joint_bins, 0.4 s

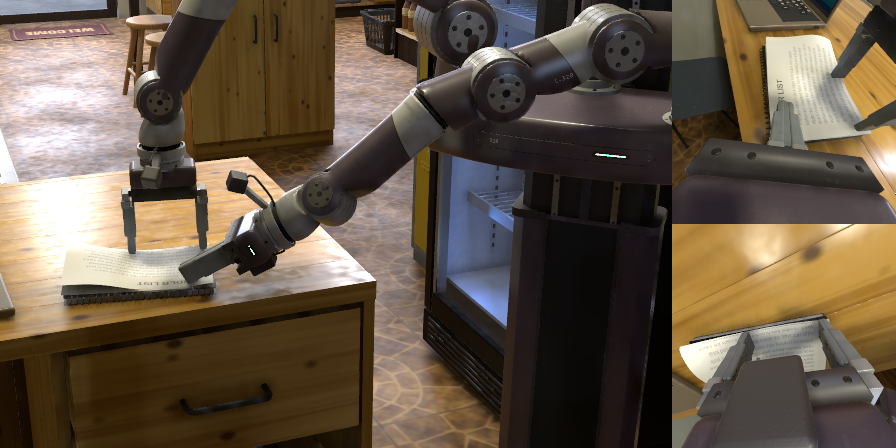R joints 53 47 22 80 0 31 94, 330 -543 931, 0 1 -100, -55 84 1, 94. L joints -58 87 10 35 137 15 36, 413 -452 932, 30 -81 -50, -94 -34 -1, 0. Torso joints 815. Camera 1592 280 1541, -85 -37 -36, -40 92 0

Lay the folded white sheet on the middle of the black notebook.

131 133 129 125 128 126 125 255 128 129 126 128 126 128 130 0 128
